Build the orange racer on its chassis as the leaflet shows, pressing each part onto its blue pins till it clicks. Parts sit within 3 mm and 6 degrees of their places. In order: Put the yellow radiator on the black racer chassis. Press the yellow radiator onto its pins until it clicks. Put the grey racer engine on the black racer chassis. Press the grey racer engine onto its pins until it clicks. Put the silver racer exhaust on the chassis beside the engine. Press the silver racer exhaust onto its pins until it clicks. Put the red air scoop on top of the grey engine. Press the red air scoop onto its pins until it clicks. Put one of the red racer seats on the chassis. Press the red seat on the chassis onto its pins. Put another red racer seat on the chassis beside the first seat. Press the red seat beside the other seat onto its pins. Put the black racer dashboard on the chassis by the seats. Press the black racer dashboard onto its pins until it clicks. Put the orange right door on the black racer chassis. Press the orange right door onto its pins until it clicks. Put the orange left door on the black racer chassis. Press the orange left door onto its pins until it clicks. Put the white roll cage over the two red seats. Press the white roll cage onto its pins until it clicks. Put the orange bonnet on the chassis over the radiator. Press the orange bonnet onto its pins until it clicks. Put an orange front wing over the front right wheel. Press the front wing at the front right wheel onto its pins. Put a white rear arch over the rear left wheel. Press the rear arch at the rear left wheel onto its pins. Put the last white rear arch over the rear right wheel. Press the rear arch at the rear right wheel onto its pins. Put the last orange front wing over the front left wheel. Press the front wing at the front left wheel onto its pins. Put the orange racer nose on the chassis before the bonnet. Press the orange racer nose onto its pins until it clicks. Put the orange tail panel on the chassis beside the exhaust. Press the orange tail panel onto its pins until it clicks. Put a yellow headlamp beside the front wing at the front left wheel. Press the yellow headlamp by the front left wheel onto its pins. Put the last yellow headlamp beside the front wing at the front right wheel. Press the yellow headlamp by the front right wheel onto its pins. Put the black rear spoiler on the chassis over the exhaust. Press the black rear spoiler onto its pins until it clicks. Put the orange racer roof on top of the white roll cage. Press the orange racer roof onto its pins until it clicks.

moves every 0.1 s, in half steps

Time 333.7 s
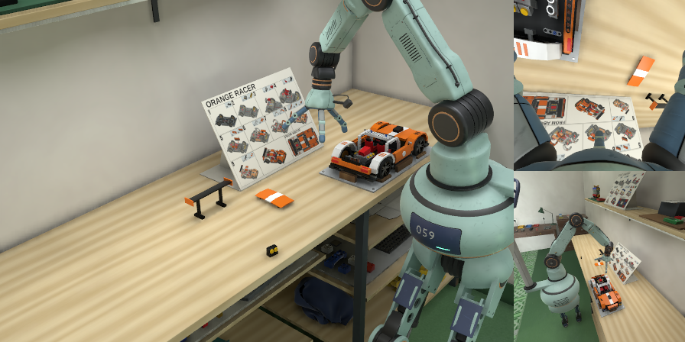C527 R539693688489597480417480449142t500391627i596555629m404555629e580573645

hold
hold
hold
R496484484502498501500
R490470468502494501500t500506505i494496504m506497504
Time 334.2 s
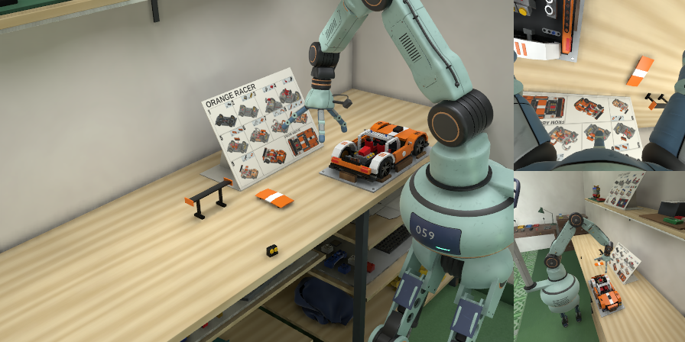C527 R539693688489597480417480449142t500391627i596555629m404555629e580572643

R486482453502492499500t500512509i488493508m512493508
R482502443504492499500t500511510i489494508m511494508
R479512440504490501500t500512510i490494508m510494508
R479512438504488501500t500511508i489494509m511494509
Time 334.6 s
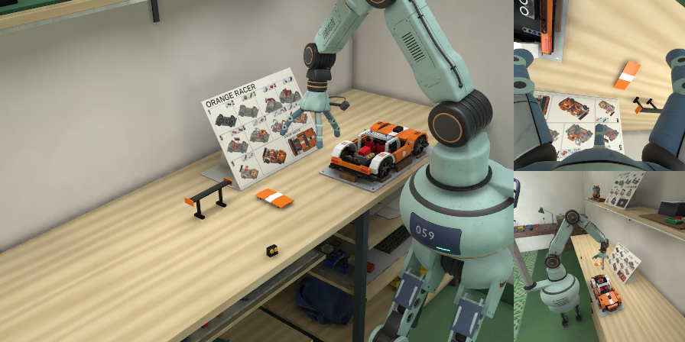C527 R535691675490598482421481442142t500404638i584548637m416548637e579569635

R481512441504490501500t500514508i489494508m511493508
R481512441504490499500t500512506i488493507m512493507
R481510441504490499500t500509503i488493504m512493504
R481510439502490501500t500506501i490494502m510494502
